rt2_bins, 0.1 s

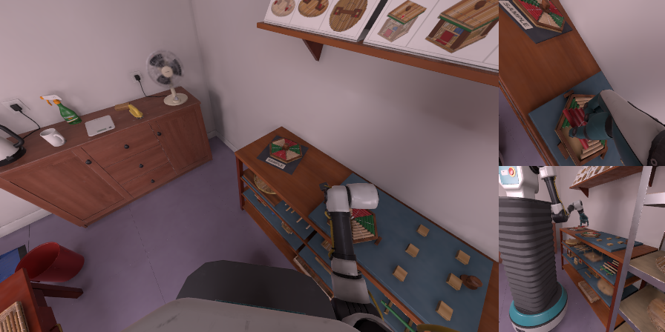R 423 -321 924, -18 -4 -98, 91 -37 -16, 0, tips 20 27 128, 20 41 64, 6 36 73, -13 107 121, -19 34 63. Base. Camera 70 6 1559, 65 8 -76, 12 -99 0

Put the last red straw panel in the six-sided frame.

0 128 128 128 128 128 128 255 128 128 128 128 128 128 128 128 128 128 128 128 128 128 128 128 128 128
